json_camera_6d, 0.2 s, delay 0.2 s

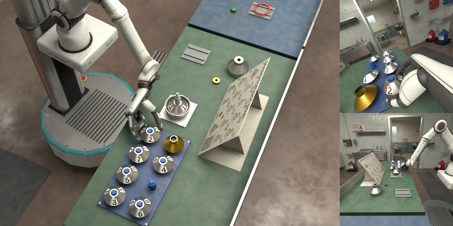R -91 84 1912, 44 89 10, -84 45 -29, 55, tips 21 14 176, 21 117 178, 9 63 91, -14 58 82, -31 58 73. Base. Camera 1671, -2 -56 -83
{"arm": {"position": [-0.091, 0.084, 1.912], "rotation": [0.309, -0.041, -0.950, -0.845, 0.447, -0.294], "gripper": 0.055, "thumb": [0.021, 0.014, 0.176], "index": [0.021, 0.117, 0.178], "middle": [0.009, 0.063, 0.091], "ring": [-0.014, 0.058, 0.082], "little": [-0.031, 0.058, 0.073]}, "base": [0.000, 0.000, 0.000]}

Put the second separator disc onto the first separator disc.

{"arm": {"position": [-0.089, 0.042, 1.856], "rotation": [0.322, -0.050, -0.946, -0.826, 0.474, -0.306], "gripper": 0.040, "thumb": [0.022, 0.017, 0.176], "index": [0.021, 0.112, 0.178], "middle": [0.009, 0.062, 0.096], "ring": [-0.014, 0.058, 0.085], "little": [-0.030, 0.058, 0.077]}, "base": [0.000, 0.000, 0.000]}
